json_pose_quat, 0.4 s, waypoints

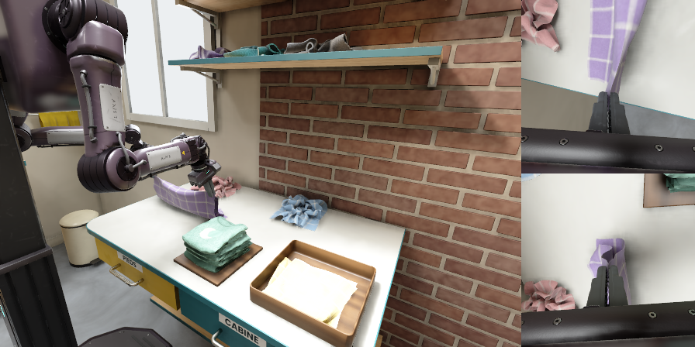R 429 -175 134, 35 1 -94, -94 -1 -35, 2. L 426 187 135, 35 0 -94, -94 -1 -35, 2. Base. Camera -239 -855 530, 78 53 -32, 57 -82 1
{"right": {"position": [0.429, -0.175, 0.134], "rotation": [0.128, -0.699, 0.693, -0.123], "gripper": 0.002}, "left": {"position": [0.426, 0.187, 0.135], "rotation": [0.123, -0.697, 0.694, -0.127], "gripper": 0.002}, "base": [0.000, 0.000, 0.000]}

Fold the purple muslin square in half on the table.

{"right": {"position": [0.385, -0.175, 0.098], "rotation": [0.149, -0.694, 0.689, -0.146], "gripper": 0.000}, "left": {"position": [0.382, 0.187, 0.098], "rotation": [0.145, -0.694, 0.690, -0.147], "gripper": 0.000}, "base": [-0.001, 0.000, 0.000]}
